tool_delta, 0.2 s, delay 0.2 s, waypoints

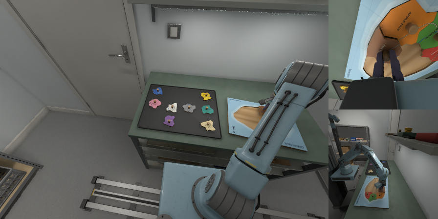R 621 593 463, 0 100 -1, 45 -1 -89, 13. Base. Camera 638, 0 79 61, 100 0 0

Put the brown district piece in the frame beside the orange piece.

R500499506500500499488 B500500500
